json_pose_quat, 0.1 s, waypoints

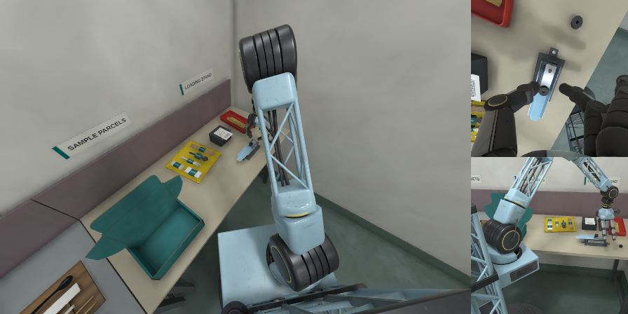R 743 -51 113, 1 0 -100, -52 -85 -1, 36, tips 0 -31 176, 30 122 159, 0 29 178, -30 123 158. Camera 16 192 818, 63 -10 -77, -15 -99 0
{"arm": {"position": [0.743, -0.051, 0.113], "rotation": [0.002, -0.963, 0.270, -0.004], "gripper": 0.036, "thumb": [0.000, -0.031, 0.176], "index": [0.030, 0.122, 0.159], "middle": [0.000, 0.029, 0.178], "ring": [-0.030, 0.123, 0.158]}}

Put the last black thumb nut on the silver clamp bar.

{"arm": {"position": [0.755, -0.067, 0.114], "rotation": [0.003, -0.998, 0.064, -0.003], "gripper": 0.037, "index": [0.030, 0.123, 0.158], "middle": [0.000, 0.030, 0.178], "ring": [-0.030, 0.124, 0.157]}}
